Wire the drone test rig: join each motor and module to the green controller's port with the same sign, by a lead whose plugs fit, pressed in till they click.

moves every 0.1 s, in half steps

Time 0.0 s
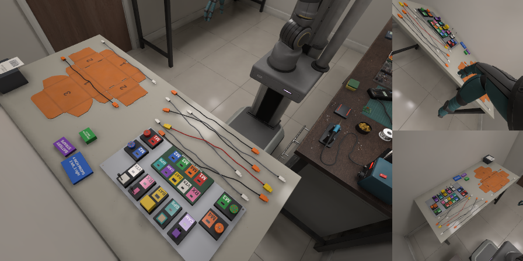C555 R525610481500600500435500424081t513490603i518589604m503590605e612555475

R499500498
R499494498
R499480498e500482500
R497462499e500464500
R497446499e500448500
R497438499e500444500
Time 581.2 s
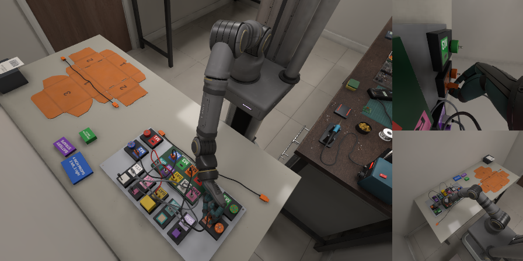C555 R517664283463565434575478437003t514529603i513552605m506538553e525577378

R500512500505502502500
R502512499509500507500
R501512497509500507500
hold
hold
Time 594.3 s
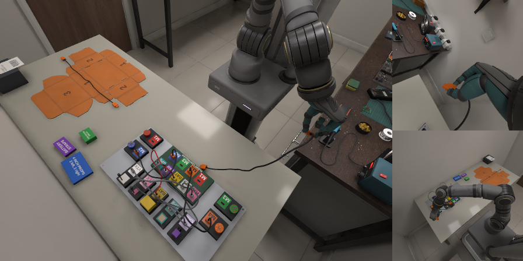C555 R574597319496599490592500460005t516527605i513551606m506538553e550542409

R509448535491442493500t500519493i503481492
R510448537491442493500t501521492i504479491
R509450542491446493500
R510450544491450493500
R508456544493458494500
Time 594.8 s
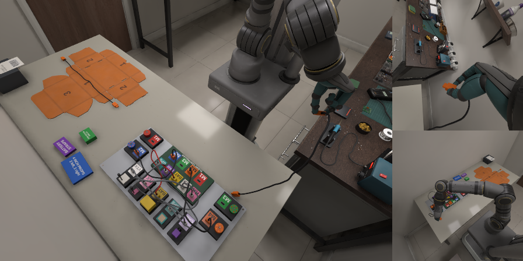C555 R577586327506598483600494500004t516527605i513550606m506538553e549541410

R509462542495466493500
R508472538498476496500
R507478532498482496500t499515495i503485495
R504484524t498510497i501490497
R502490519502494499500
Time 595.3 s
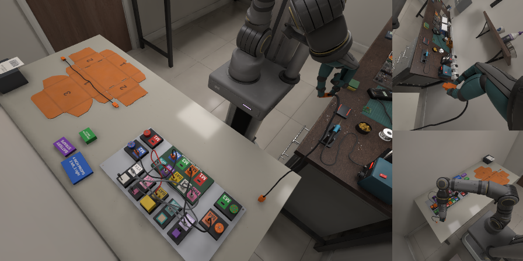C555 R579580334512598481598492519005t516527605i513551606m506538553e551540413

R500494511
R499496507t499510497
hold
hold
hold
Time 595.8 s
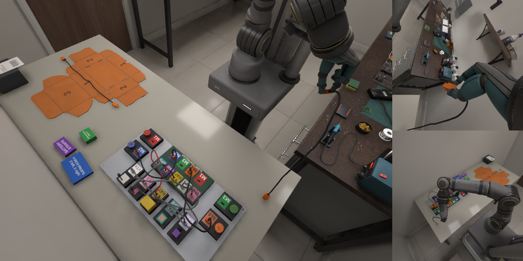C555 R580579336512598483598492519005t516527605i513551606m506538553e552540414

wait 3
R496500500
hold
hold
R497498499
R501498497 B500498500
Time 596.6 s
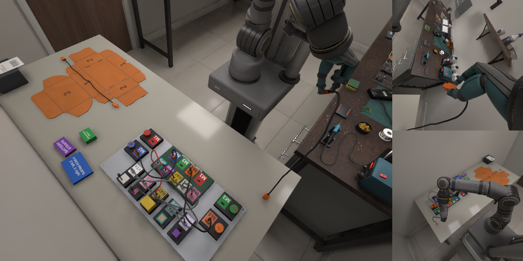C555 R579579336512598483598492519005t516527605i513551606m506538553e552540414

R505498496 B500496500
R506498493 B500495500
R509498492 B500493500
R513500486 B500491500
R515500485 B500489500
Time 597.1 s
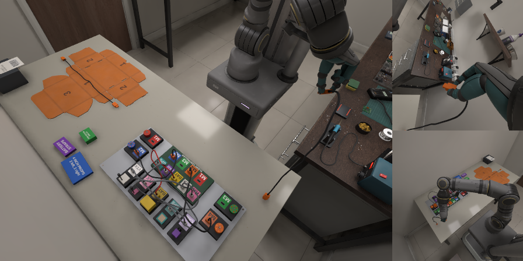C555 R579579336512598483598492519005t516527605i513551606m506538553e549541414

R516498482 B500488500
R522498480 B500487500
R524498479 B500486500
R525500476 B500485500
R526498475497500499500 B500484500
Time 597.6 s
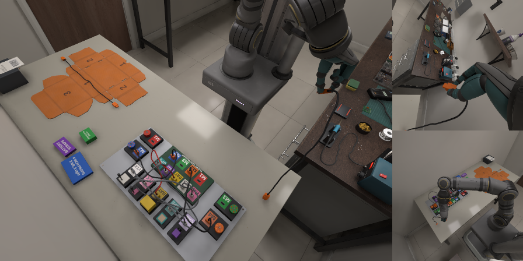C555 R579579336512598483598492519005t516527605i513551606m506538553e542542414

R527498473 B500483500
R528498475 B500483500
R527500473 B500483500
R527500473 B500483500
R527498473 B500483500
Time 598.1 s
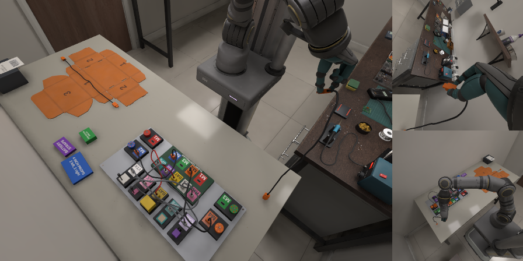C555 R579579336512598482598492520005t516527605i513551606m506538553e534545413

R526498475 B500484500
R526498475 B500485500
R525500476 B500486500
R523498477 B500486500
R520498480 B500488500
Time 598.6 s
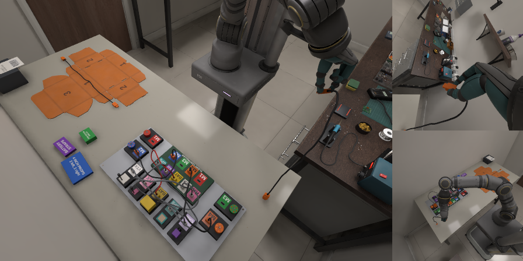C555 R579579336512598482598492520005t516527605i513551606m506538553e530549411

R517498484 B500489500
R515500485 B500491500
R512500488 B500493500
R509498492 B500495500
B500497500
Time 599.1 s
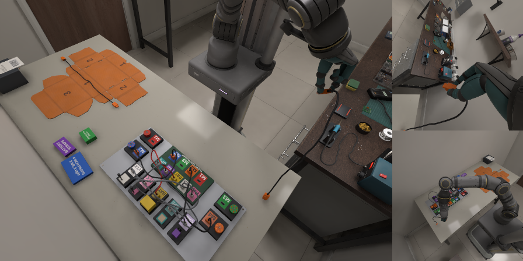C555 R579579336512598482598492520005t516527605i513551606m506538553e528551410

R501498497
hold
hold
hold
R496506506
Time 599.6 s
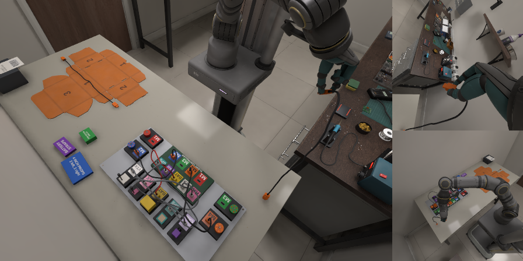C555 R579579336512598482598492520005t516527605i513551606m506538553e528552410

R497518512
R491538524501500502500
R486560534
R477584543
R466604547501504506500i502488496
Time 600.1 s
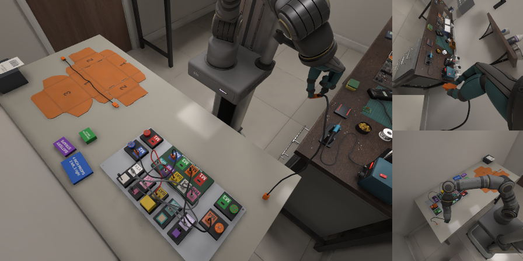C555 R578588340511598482598492520005t515527605i513551606m506538553e526548416

R454614546501514517500
R444618542497524529500t500513496i502486495
R437610531493534540500t500515495i503484494
R431602521489542546500t500517494i503482493
R426590510485546546500t501519493i504481492
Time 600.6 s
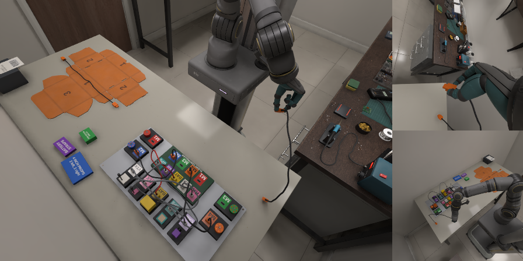C555 R566612348488597479599513502005t515527605i513551606m506538553e528542428

R421582504482548545500t501521492i504479491
R416574497476548541500
R412568492472546536500t504521492i497478490
R407562486464544528500i502479491
R403558481461538521500
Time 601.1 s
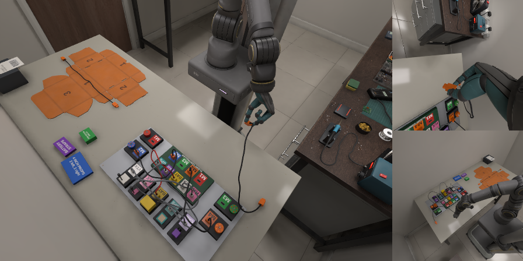C555 R547628347453585475586537464004t516527605i513550605m506537553e532540433

R402554479459532511500
R403550477460524502500
R404546474460516493500
R401544473460512489500
R395544469460508487500
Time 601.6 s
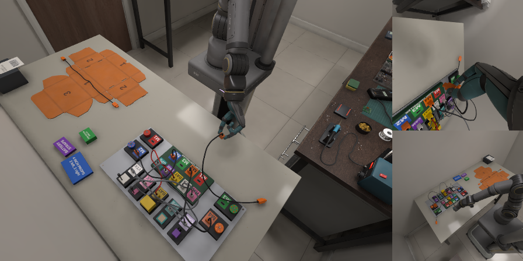C555 R527639341446574461577524441004t518527605i513550605m506537553e529541430

R390546467461506484500t499519493i504482493
R386554462465502480500t499521492i504480492e414544437
R385560461471498478500i503479491e399560437
R397568464479496481500
R415570469487496484500
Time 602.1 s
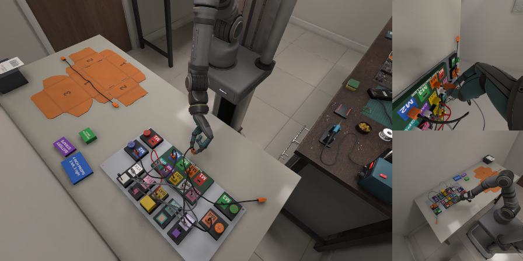C555 R504650333455570444577499436004t516527605i513551606m506537553e511551418

R440562478t500517494i503482493
R461550486t500511496i502488496
R479532492t500509497i502490497
R489516496
Rt500510497
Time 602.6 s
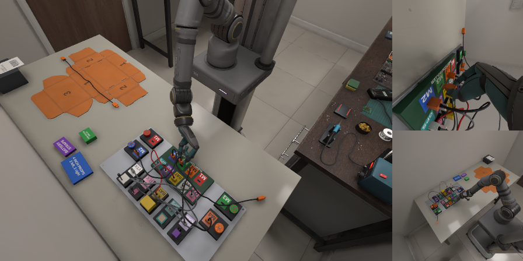C555 R496660330459570442578494437005t516526604i513551606m506537553e502560412

hold
R498500501
hold
hold
hold
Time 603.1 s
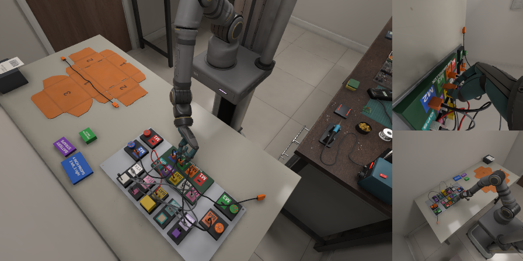C555 R495661330458570442578494437005t516526604i513551606m506537553e502560412

hold
hold
hold
hold
hold
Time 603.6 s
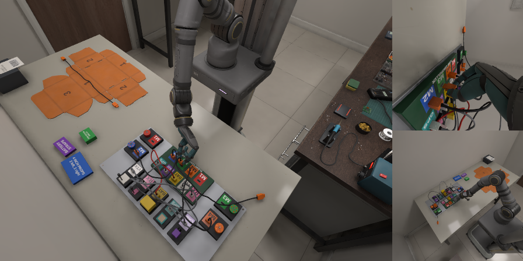C555 R495661330458570442578494437005t516526604i513551606m506537553e502560412

hold
hold
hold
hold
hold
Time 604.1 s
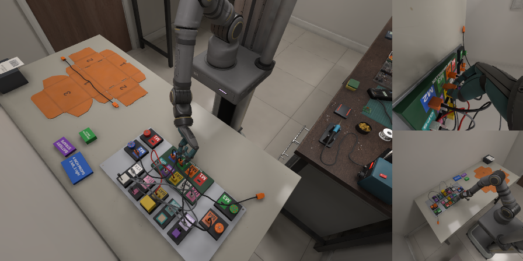C555 R495661330458570442578494437005t516526604i513551606m506537553e502560412

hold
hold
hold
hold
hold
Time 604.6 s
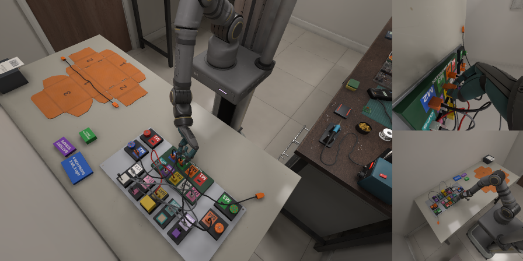C555 R495661330458570442578494437005t516526604i513551606m506537553e502560412

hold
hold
R500504500
R500506500500498500500
R500504500502496504500
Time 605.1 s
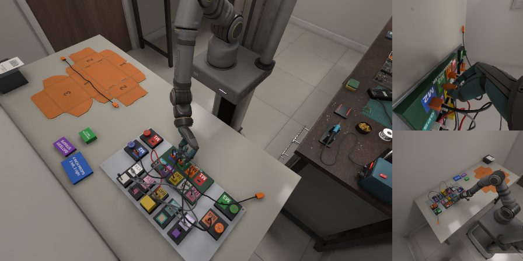C555 R496661329458570442578494438005t516526604i513551606m506537553e502561411

R500498500502492506500
R501496497502494506500
hold
R501500497
R500504500
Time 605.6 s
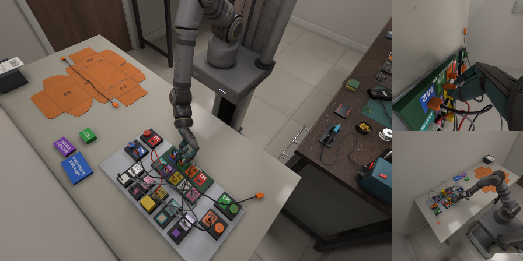C555 R496661329458570441580497440005t516526604i513551606m506537553e502561411

R500506500
R498506501
R498506501498502496500
R498506501497504497500
R498506501497504497500
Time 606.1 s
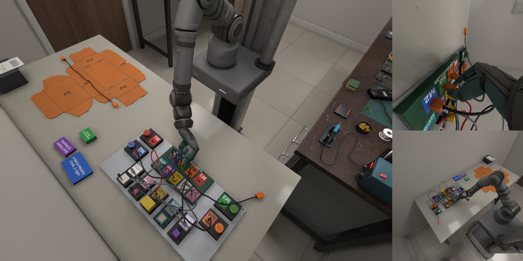C555 R496662329459570441579496439005t516526604i513551606m506537553e502562411

Rt500511497i501488496
Rt501513496i502486495
R498502501t502515495i503484494
Rt502517494i503483493
Rt502519493i503481492
